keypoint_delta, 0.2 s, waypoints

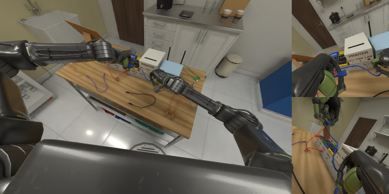R 36 484 454, -36 85 38, -33 -50 80, 0, tips 18 36 106, 20 49 107, 7 45 63, -10 43 56, -22 42 51. L -91 382 457, 21 97 12, -9 14 -99, 3, tips 17 -33 107, 18 -58 108, 7 -46 63, -11 -43 56, -22 -42 51. Base. Head 7 57. Camera 603, 0 84 55, 100 0 0

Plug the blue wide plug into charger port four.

R500500500501502496498498503t501510495i502490493m500500500r500500500l501499501 L500500500500500504500501495t504478487i505521485m500500500r500500500l501501501 B500500500
